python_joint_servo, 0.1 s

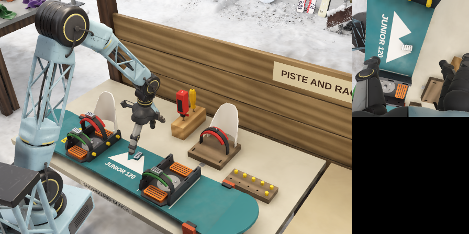R joints 21 22 3 122 12 40 -23, 568 -119 161, 0 16 -99, 100 -7 -1, 152, tips 0 -92 176, 30 125 157, 0 89 178, -30 125 157. Torso joints 544. Base. Camera -652 -810 1239, 75 33 -58, 36 -93 -6
arm.servo_j([0.365, 0.383, 0.060, 2.128, 0.212, 0.690, -0.409])
arm.gripper.move(0.152)
arm.move_thumb(0.000, -0.092, 0.176)
arm.move_index(0.030, 0.125, 0.157)
arm.move_middle(0.000, 0.089, 0.178)
arm.move_ring(-0.030, 0.125, 0.157)
torso.move(0.544)
base.move(0.000, 0.000, 0.000)

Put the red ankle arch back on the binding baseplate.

arm.servo_j([0.405, 0.421, 0.069, 2.003, 0.119, 0.792, -0.578])
arm.move_middle(0.000, 0.090, 0.178)
arm.move_ring(-0.030, 0.124, 0.158)
